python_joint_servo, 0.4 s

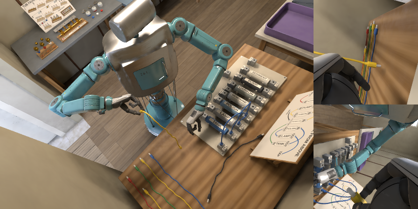R joints 59 74 -34 134 117 -50 -89, 389 -154 387, 72 45 -54, -53 85 0, 3, tips 17 34 124, 16 59 125, 7 45 62. L joints 53 42 -76 102 38 -23 -22, 518 75 84, 62 -10 -78, -9 98 -20, 17, tips 15 -24 124, 15 -70 125, 6 -43 74. Torso joints 358. Base. Camera 838 -101 1147, -50 4 -87, 41 89 -20
right.servo_j([1.032, 1.284, -0.595, 2.336, 2.051, -0.867, -1.561])
right.gripper.move(0.003)
right.move_thumb(0.017, 0.034, 0.124)
right.move_index(0.016, 0.059, 0.125)
right.move_middle(0.007, 0.045, 0.062)
left.servo_j([0.927, 0.733, -1.331, 1.781, 0.669, -0.395, -0.388])
left.gripper.move(0.017)
left.move_thumb(0.015, -0.024, 0.124)
left.move_index(0.015, -0.070, 0.125)
left.move_middle(0.006, -0.043, 0.074)
torso.move(0.358)
base.move(0.000, 0.000, 0.000)

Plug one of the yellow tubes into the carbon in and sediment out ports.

right.servo_j([0.964, 1.296, -0.614, 2.349, 2.023, -0.819, -1.608])
right.gripper.move(0.000)
right.move_thumb(0.018, 0.050, 0.118)
right.move_index(0.018, 0.044, 0.120)
left.move_thumb(0.016, -0.024, 0.124)
left.move_index(0.015, -0.069, 0.125)
left.move_middle(0.006, -0.044, 0.074)
